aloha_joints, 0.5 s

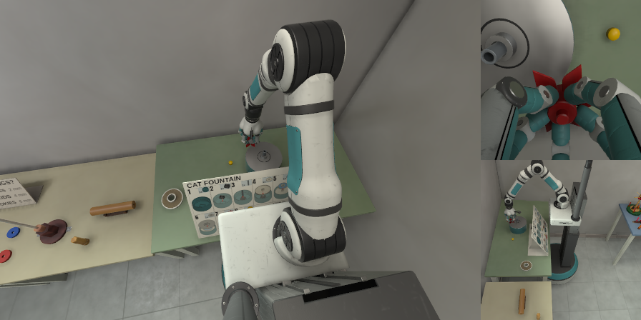R joints -3 35 112 1 33 -20, 552 29 193, 1 1 -100, 92 38 1, 22, tips 0 -17 146, 18 -6 146, 12 16 146, -11 15 146, -17 -5 146. Torso joints 827. Base. Head -10 60. Camera 9 176 956, 49 -9 -87, -17 -98 0
[-0.054, 0.606, 1.954, 0.011, 0.568, -0.347, 0.14, 0.000, -0.017, 0.146, 0.018, -0.006, 0.146, 0.012, 0.016, 0.146, -0.011, 0.015, 0.146, -0.017, -0.005, 0.146, 0.827, 0.000, 0.000, 0.000, -0.175, 1.045]

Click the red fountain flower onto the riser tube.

[0.083, 0.517, 2.119, 0.008, 0.504, -0.377, 0.04, 0.000, -0.006, 0.140, 0.001, 0.000, 0.137, 0.002, 0.003, 0.137, -0.002, 0.002, 0.137, 0.000, 0.001, 0.136, 0.827, 0.000, 0.000, 0.000, -0.175, 1.045]
